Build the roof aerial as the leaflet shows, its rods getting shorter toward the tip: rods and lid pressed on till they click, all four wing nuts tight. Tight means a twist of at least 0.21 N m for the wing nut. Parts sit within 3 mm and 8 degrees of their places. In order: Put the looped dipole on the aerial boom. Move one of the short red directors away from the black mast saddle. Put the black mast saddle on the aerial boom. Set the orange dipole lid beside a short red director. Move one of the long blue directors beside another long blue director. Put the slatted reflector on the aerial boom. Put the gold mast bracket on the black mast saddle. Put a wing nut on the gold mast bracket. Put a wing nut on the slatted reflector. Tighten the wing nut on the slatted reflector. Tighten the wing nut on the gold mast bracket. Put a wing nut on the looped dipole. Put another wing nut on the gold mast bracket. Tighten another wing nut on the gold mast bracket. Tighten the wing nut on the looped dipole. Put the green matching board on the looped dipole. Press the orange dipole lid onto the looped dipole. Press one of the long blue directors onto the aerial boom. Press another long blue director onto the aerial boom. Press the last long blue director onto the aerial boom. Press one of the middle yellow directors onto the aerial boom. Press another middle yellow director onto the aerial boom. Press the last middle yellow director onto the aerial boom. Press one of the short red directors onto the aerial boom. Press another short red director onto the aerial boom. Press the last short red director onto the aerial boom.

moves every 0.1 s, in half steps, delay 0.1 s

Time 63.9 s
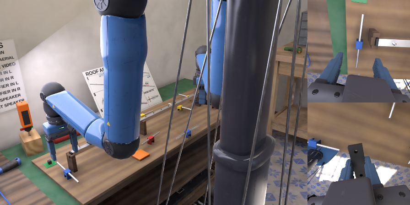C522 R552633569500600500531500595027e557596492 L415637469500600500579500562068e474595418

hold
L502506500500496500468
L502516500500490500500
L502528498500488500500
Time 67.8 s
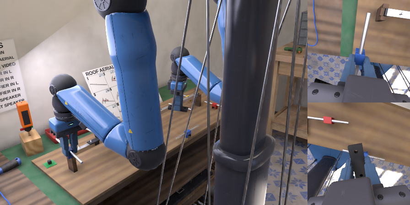C522 R520626537496600505531496595027e568594474 L426624452491599506573502568019e491595405

B500499500
B500496500
R500500500 L500500500 B500491500
B500485500
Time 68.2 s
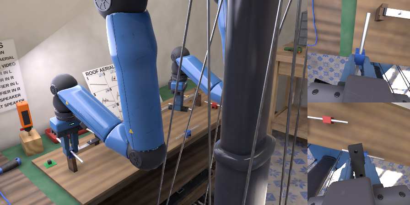C522 R521626537496600505531496595027e569594474 L426624452491599506573502568019e492595405

B500480500
B500476500
B500472500
B500468500
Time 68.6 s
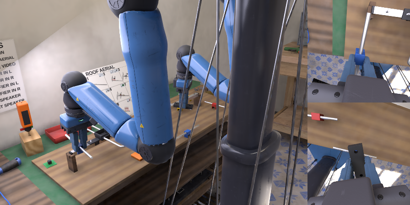C522 R528626544496600505531496595027e575594480 L433624459491599506573502568019e497595411

B500464500
B500460500
B500456500
B500453500
